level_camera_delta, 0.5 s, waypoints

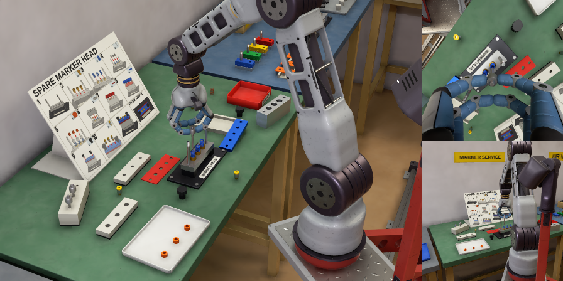R -62 946 1447, 1 100 0, -93 1 -36, 13, tips 18 -15 131, 18 14 131, -18 7 127, -18 -6 127. Base. Camera 1078, 0 56 83, 100 0 0

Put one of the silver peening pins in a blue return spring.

R499513501500500500488t500505498i500491496m500498499r500502499 B500500500
